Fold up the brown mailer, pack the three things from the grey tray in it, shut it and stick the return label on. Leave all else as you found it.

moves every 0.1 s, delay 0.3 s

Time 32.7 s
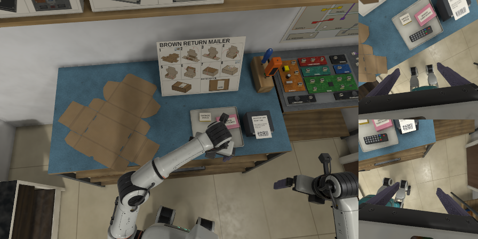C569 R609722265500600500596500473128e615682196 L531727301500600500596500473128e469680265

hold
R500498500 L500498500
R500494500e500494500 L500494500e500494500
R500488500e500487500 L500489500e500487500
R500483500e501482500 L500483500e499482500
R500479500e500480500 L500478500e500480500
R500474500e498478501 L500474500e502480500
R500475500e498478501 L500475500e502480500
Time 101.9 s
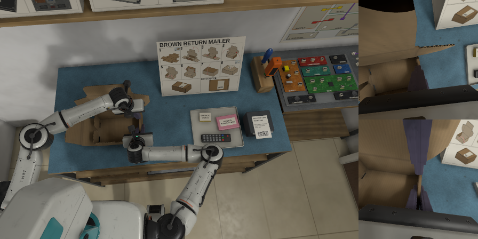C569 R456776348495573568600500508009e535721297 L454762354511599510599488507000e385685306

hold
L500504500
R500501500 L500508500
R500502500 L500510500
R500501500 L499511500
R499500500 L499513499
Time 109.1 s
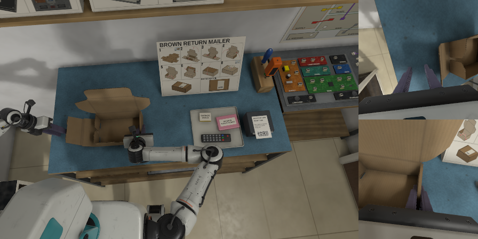C569 R456778347495573568600500508009e535721296 L360778338536593503593464507043e308697268

L539476503506497490492
L537474503509496490500
L538480503510494491485e495496493
L538487503511493494500
L537493503513492498500
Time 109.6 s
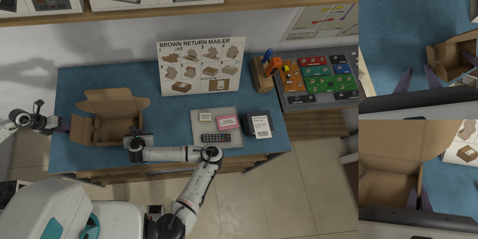C569 R456778347495573568600500508009e535721296 L378772339548588508587452507043e309698270

L534498502513492500500
L530501501512492501500
L523506499511493504500
L517510497510494509500
L512514497508496512500
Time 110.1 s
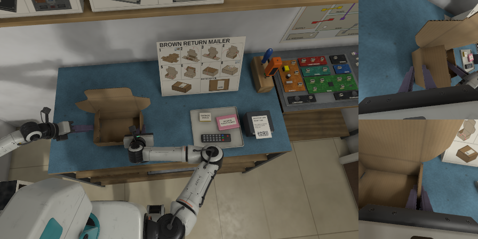C569 R457778348495573568600499507009e535721296 L397765341551579535583444507026e309696269

L511518497505498515500
L512522497503499517500e528503536
L512526497502500517500
L511531497501500518500
L511535497500501518500
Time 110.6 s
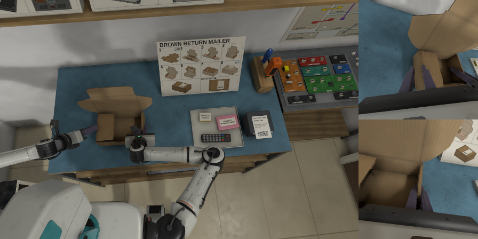C569 R459778348496573568600499507009e536721295 L401765341529576558591459508025e313697276

R500503503499500500500 L500503503498501497500
hold
L499505505497501496496
hold
L498505501
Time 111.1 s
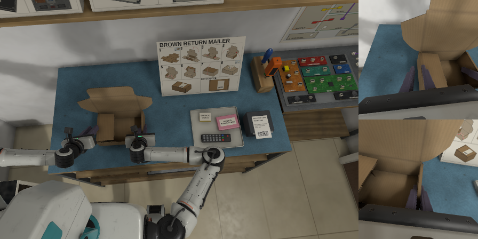C569 R459778348495574568600500507010e536721295 L402763341512573567597477509027e321696285

R499501501
hold
hold
hold
hold
